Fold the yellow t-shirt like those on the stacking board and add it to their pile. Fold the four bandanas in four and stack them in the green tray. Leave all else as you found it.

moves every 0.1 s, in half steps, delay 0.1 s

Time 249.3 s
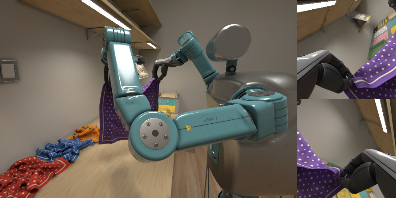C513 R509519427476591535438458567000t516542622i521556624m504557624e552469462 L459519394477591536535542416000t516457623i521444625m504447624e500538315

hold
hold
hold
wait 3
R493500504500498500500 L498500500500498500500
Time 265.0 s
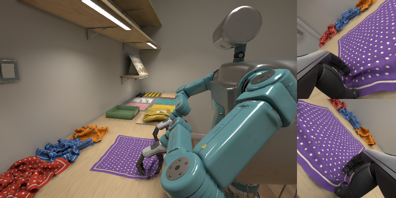C513 R519608443498600500400498509039t515520624i521575625m504575625e563549511 L502608379498600500600502504046t515484624i521423625m504422626e520559307

R506502499t500493501i500503500m500503500 L506500501t500505500i500495500m500496500
R506502499t500494501 L506500501t500505500
R506504501t500493501i500503500m500503500 L506502501t500506500i500496500m500496500
R506504501t501494500 L506502501t500505500i500497500m500497500
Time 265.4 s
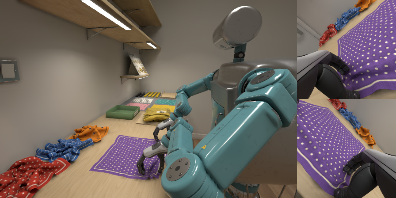C513 R521608443498600500400498509048t515515625i521578625m504578626e563549512 L503608379498600500600502504056t515488624i521418625m504418625e520559307

Rt501493500i500503500m500503500 L506502499t501506500i500496500m500496500
R504504499 L506502499t501506500i500496500m500496500
R506504499t500494500i500504500m500504500 L506502499t501506500i500496500m500496500
R506502499t500495499 L506502501t501507500i500496500m500496500
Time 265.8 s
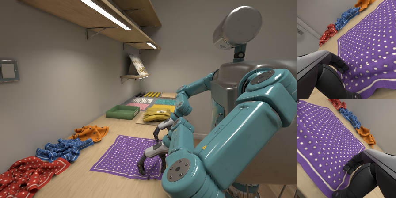C513 R521608443498600500400498509056t515510625i521581625m504581626e563549512 L504608379498600500600502504066t515494624i521413625m504413625e521560307

R506502501t500495499i500504500m500504500 L506502501t500507500i500496500m500496500
R504504501i500502500 L506502501t500507500i500496500m500496500
R504502499t500496500i500503500m500503500 L506502499t500507500i500496500m500495500
R504502499 L506502499i500496500
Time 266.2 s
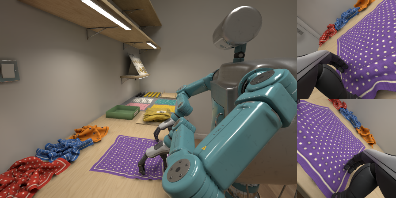C513 R522608443498600500400498509064t515506624i521584625m504585625e564550512 L505608379498600500600502504078t515501624i521409625m504409625e521560307

R504502499t500498500 Li500498500
Li500499500
Rt501500500 Lt500497501i500503501m500501500
Rt501501501 Lt500491502i500506501m500503500
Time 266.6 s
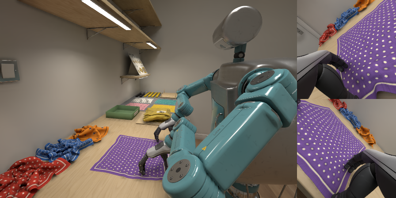C513 R523608443498600500400498509067t515504624i521586625m504586625e564550512 L506608379498600500600502504084t515505624i521406625m504406625e521560307

Lt500486502i500509501m500505500
Rt500502501 Lt500485501
hold
Ri500498500m500499500 Lt501493500
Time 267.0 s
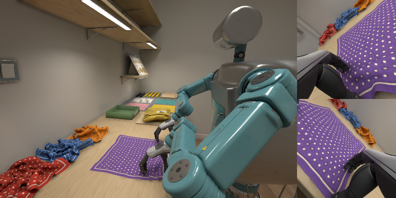C513 R523608443498600500400498509066t515505625i521586625m504586625e564550512 L506608379498600500600502504068t514495626i521414627m504410625e521560307

Rt500506500i500496500m500498500 L498504500t501497499i500501499m500502499
Rt501511500i500493500m500496500 Lt501500499i500499499
Rt501513499i500492499m500495499 L498502500t501501499i500499499m500501500
R498496501 L498496500t501499500i500501500m500503501
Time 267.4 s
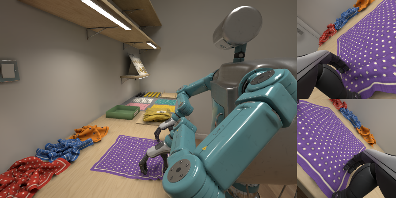C513 R523608442498600500400498509058t515509625i521581625m504584625e564550512 L506608379498600500600502504064t515493625i521415626m504412625e521560307

R498488501i500496500m500495500 L498488500i500502500
R498474500i500497500m500495500 L500474502t500499500m500503500
R496466501t499500500 L498464501t500501500i500499500m500500499
R487460503t499498500i500501500m500499500 L487458503t500500499
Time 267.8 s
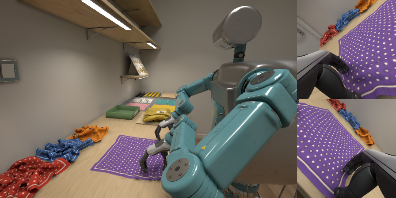C513 R523604443498600500400498509044t516518624i521575625m504578625e564549512 L506604379498600500600502504062t515492625i521416626m504415625e520560308

R476458505t499495500i500505500m500504500 L474458506m500499500
R463464508t500493501i500508501m500506501 L463466508
R455476510t500497500i500504500m500503500e484474500 L455476508500502500500t500497500i500503499m500503500e484474500
R450488511500504500500t500499500i500501500 L452488505500510500500t500495500i500504499m500505500
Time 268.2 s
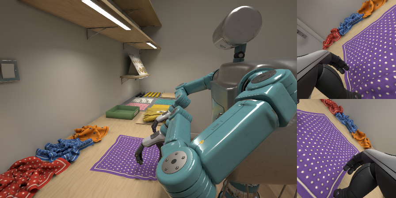C513 R518597443498600500400498509051t515514624i521579625m504580625e562545513 L501597380498600500600502504063t515492624i521415626m504414625e518556309

R447494508500508500500i500499500m500499500 L450494503500516502500i500504500m500505500
R447498508500508500500 L452498501500518502500t500495500m500501500
R447500508500508500500 L453500499502516500500t500492500i500505500m500502500
R447500508500508502500 L455500498502516500500t500499500i500502500m500501500
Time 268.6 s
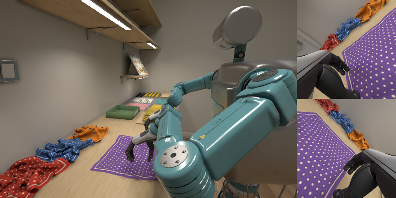C513 R506596446498600500401498514053t515513624i521581625m504581625e558542511 L490595381497600500600503493053t516486624i521420625m504419625e516552306

R447500506500508502500 L456500496500514500500i500499500
R453498505e480492487 L462498495500512502500
R462500505500504500500 L468500496500510500500
R472500504502504500500 L476500496500508500500
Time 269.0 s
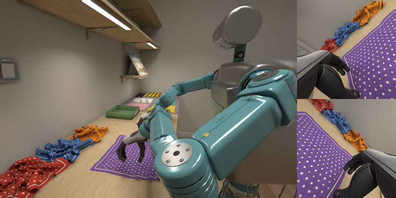C513 R496595447498600500402498518053t515513624i521581625m504581625e554541509 L482595380497600500599503484051t515486624i521420625m504420625e516548303

R481500502 L484500496500506500500
R491500502
L498500500
hold
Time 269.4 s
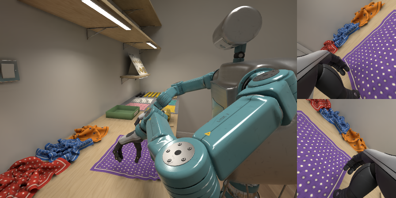C513 R492596447498600501402497520053t515513624i521581625m504581625e552541507 L479595379497600500598503480052t515486624i521420625m504420625e516547301

hold
R500502500 L500502500
R500508500 L500508500
R500516500 L500516500e500500500
R500528498498502500500 L500528500
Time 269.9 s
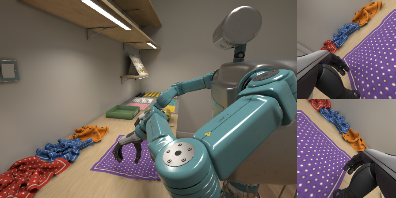C513 R492597447498600501402497519053t515513624i521581625m504581625e552541507 L479596380497600500598503480052t515486624i521420625m504420625e516548301

R500536498 L498536500
R500542500 L500542500
R498538500 L498540500
R500532500 L500532500
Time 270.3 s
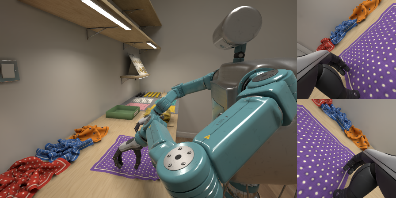C513 R492604447498600500402498520053t515513624i521581625m504581625e553545506 L479604379497600500598503480052t515486624i521420625m504420625e517550302

R500522498 L500522500
R500512500 L500512500
hold
hold
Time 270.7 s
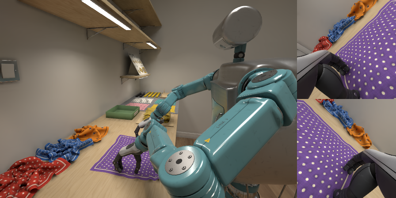C513 R492608447498600500402498520053t515513624i521581625m504581625e554547505 L478608379497600500598503480052t515486624i521420625m504420625e518552302

R500500500
R500502500 L500502500t500501500
R500504500
R500506500 L500504500t499501501
R500508500
hold
R500506500t500503501i500497500m500497500 L500506500t500498500i500503500m500502500
Rt501504500m500499500 Lt500496499m500501500
Rt501509500i500495500m500497500 Lt501491499i500505500m500502500
Rt501515498i500492499m500496499 L499504498t501486498i500508499m500504499
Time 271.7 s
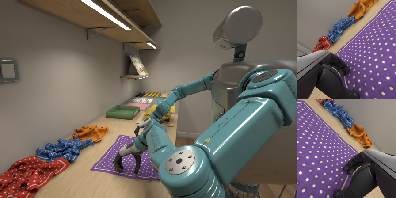C513 R492608447498600500402498520051t514513624i521579625m504579625e554547505 L479608380498600500598502480050t515486625i521421625m504421625e518552302

Rt501514498i500492499m500495499 Lt501490499i500505499
R500504502t501512498i500493499m500494499 Lt501489498i500507499m500505499
Ri500496500m500495500 Lt500493499m500505500
R500504500t500501501 L500504500t500497500i500502500m500503500
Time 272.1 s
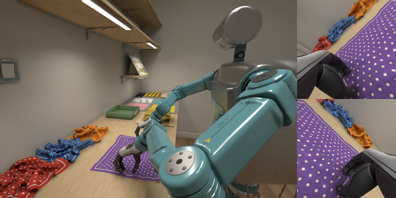C513 R492608447498600500402498520030t515527623i521570624m504574624e554548505 L478608379498600500598502480034t516475623i521428624m504425624e518552302

Rt500498501 Lt500501501m500502501
R500506500m500499500 L500504500t500503501
Rt500497501m500498500
Rt500496501i500501500m500499500 L500506500i500500501m500501500
Lt499504501
R502506500t500495501i500502500 Lt499504501i500499500
Ri500502501m500501501 Lt499505501i500499500m500501500
